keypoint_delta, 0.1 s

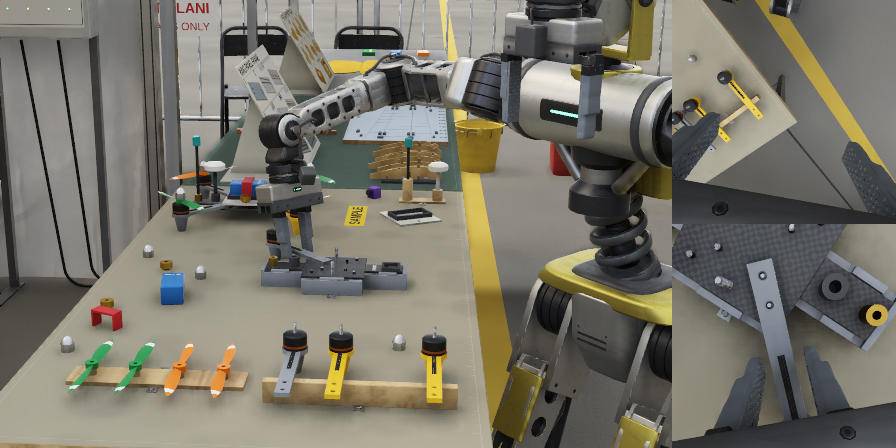R -67 584 1828, 13 98 -16, -76 -1 -65, 36. L 249 246 1274, 0 100 0, 58 0 -81, 110. Base. Camera 619, 0 28 96, 100 0 0

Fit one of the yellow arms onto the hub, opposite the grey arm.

R500496500500500500500500500 B500500500
